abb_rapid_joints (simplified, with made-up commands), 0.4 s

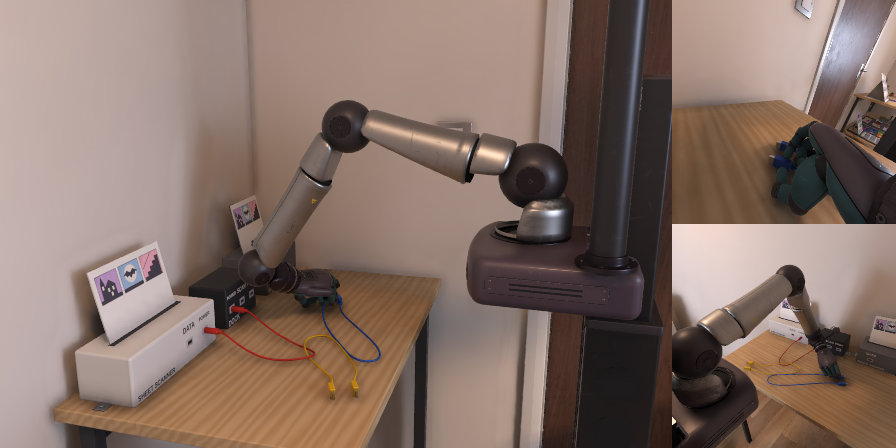R joints 1 77 5 70 126 -83 4, 527 -168 10, 5 -54 -84, -78 -55 31, 6, tips 18 32 106, 18 62 106, 6 44 74, -10 40 66, -21 39 59. Torso joints 720. Base. Camera 8 1177 551, 33 -91 -24, -94 -33 -1
MoveAbsJ [1.2,77.0,4.7,69.5,126.3,-83.4,4.2], v10, fine, tool0;
g_MoveTo 6.1;
Set_thumb [17.8,31.5,106.2];
Set_index [18.1,61.6,106.3];
Set_middle [6.4,43.7,74.5];
Set_ring [-9.8,40.4,66.2];
Set_little [-21.0,39.3,59.4];
Set_torso [719.8];
Set_base [0.0,0.0,0.0];

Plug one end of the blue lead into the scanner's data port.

MoveAbsJ [2.6,75.5,5.1,73.0,125.8,-78.5,6.8], v40, fine, tool0;
g_MoveTo 7.4;
Set_thumb [17.8,31.3,106.3];
Set_index [17.3,64.1,109.1];
Set_middle [5.7,43.7,74.0];
Set_ring [-9.9,40.7,65.7];
Set_little [-21.6,39.3,59.5];
